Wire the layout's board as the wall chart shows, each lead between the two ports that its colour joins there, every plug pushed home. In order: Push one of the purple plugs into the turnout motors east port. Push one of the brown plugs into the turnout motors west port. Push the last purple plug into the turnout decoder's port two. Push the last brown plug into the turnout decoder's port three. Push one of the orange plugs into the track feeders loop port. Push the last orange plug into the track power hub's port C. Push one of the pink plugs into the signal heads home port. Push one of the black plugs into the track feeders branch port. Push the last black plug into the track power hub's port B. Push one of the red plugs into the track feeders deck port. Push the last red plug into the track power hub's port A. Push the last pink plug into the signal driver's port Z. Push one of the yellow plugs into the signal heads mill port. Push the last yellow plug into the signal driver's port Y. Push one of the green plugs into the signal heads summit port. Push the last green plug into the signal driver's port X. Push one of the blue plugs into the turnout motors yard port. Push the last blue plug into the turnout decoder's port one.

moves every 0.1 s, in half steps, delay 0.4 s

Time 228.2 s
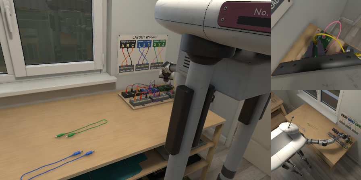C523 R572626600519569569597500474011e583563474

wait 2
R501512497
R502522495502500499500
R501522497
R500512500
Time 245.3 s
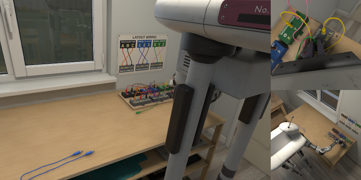C523 R588634571517575563597500474011e613564455

R499500498
hold
R499498498
R499488494
R497476484
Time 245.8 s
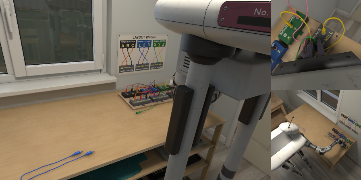C523 R588634571517576563597499474011e613563455

R490456465
R484440448498500501500
R478434435488504503500e525444473
R472438431477510507500e509436487
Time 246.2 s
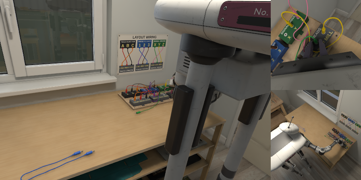C523 R587633570517576563597500474021e614562455

R469450433469514510500
R466462437466516512500
R462476434462518513500
R459480435463518515500e484478514
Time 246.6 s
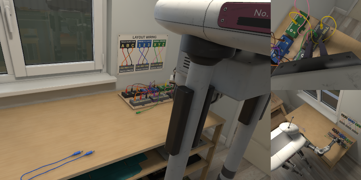C523 R584621559517579559596500472021e619555450

R454488435464518517500e486486513
R452494436466518516500e488496512
R452500436466518516500e490506511
R451504437465516519505e490508511
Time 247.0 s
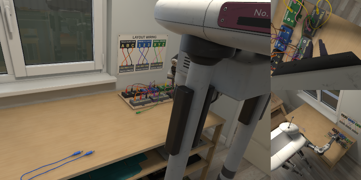C523 R577614545516592537592500461021e618547450

R450504440465516521500
R450504440466518522500
R451504437468518522500
R451502439469518523500
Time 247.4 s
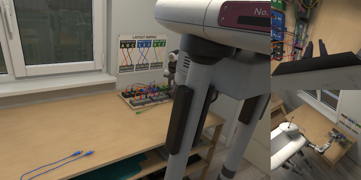C523 R568613532508599513586500450021e616545452

R453502438470516525500e508526494
R453502438470516525500
R451504439472518524500
R450506441473518526500
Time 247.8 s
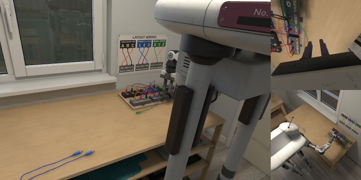C523 R557614520493599491580500440026e615549453

R451512443473518528500
R450518446473516528500e513554481
R449528453476516529500e508560483
R451540461478516528500e505566482
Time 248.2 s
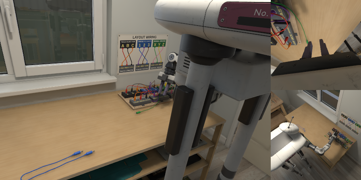C523 R547614507474593473571500430026e617555452

R457554474482514522500e499566485
R463560487487508515500
R471558496494504507500
R478548501
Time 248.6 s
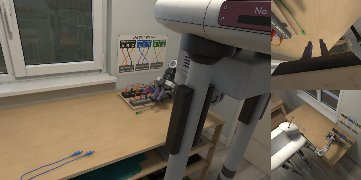C523 R537619497453580462563500422026e620566448

R490532502
R495518503
hold
R498502501
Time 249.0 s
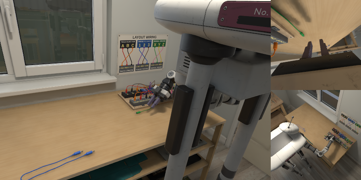C523 R530630494444572459558500419026e618578447

hold
hold
R486502507
R467506515500502500500
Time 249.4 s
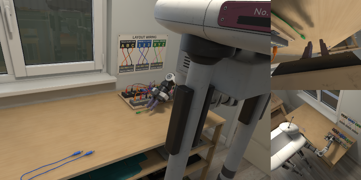C523 R529634495444572460558500419026e617581447

R448516522500504500500
R439524526500506500500e461512534
R444534522500506500500e463516529
R458540518500506500500e470516521
R475538512
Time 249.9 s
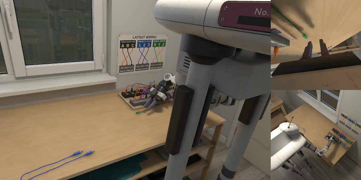C523 R525635497443572460558500418026e615581449

R489530505
R496522502
R500514500
hold
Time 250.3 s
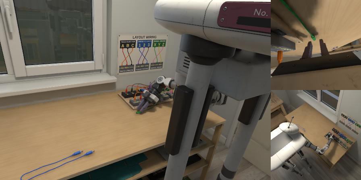C523 R514642501442572462554500416026e607585455

hold
R503502501
R504502503500500500474
hold
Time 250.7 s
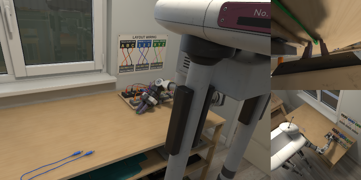C523 R514646501442572462554500416026e605587456

hold
hold
hold
hold
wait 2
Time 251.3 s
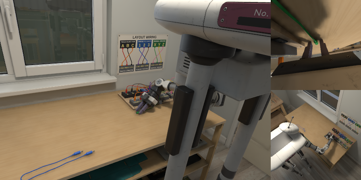C523 R514646501441571462554500416026e605587456

R502500499
R502492499
R502482504502500499500
R506462513506498493500
R513446523510494484500
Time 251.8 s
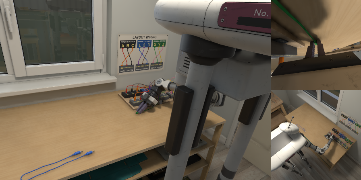C523 R514646501441572462554500416011e605587456

R519440535517490474500e491422533
R524444546520488471500e482414537
R529448557523488469500e477416535
R534450568523490469500e472424531
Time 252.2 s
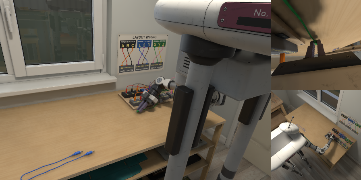C523 R515642502443573463555500416011e606585456

R538454577524490471500e467432529
R544456585524488471500e463434529
R547460591526488470500e459442526
R549464596528488469500e459452521
